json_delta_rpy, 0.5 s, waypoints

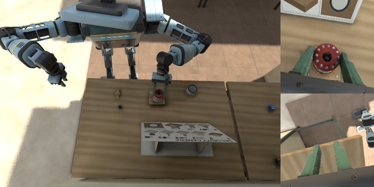R 405 -311 160, 0 1 -100, -98 18 0, 27. L 509 234 111, 63 -15 -76, -23 -97 0, 50. Base. Camera 901 51 1016, -40 7 -91, 12 99 2

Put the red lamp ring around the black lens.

{"right": {"position": {"x": 0.0, "y": 0.0, "z": 0.1}}, "left": {"position": {"x": -4.6, "y": -2.0, "z": -3.7}, "rotation": {"roll": 0.0, "pitch": 0.0, "yaw": 0.5}, "grip": 0.42}, "base": {"forward": 0.2, "left": 0.0, "turn_left": 0.0}}
